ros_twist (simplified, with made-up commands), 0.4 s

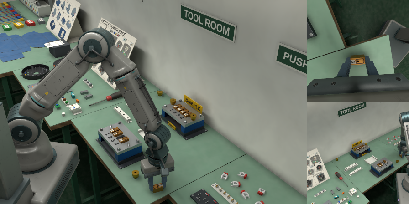R 85 -457 24, 0 0 -100, -51 86 0, 38. Base. Camera -789 -606 943, 83 15 -53, 18 -98 0

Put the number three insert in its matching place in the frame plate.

twist: {linear: {x: 0.008, y: 0.006, z: 0.030}, angular: {x: 0.00, y: 0.00, z: -0.12}}
gripper: {position: 0.000}
cmd_vel: {linear: {x: 0.000, y: 0.000}, angular: {z: 0.000}}
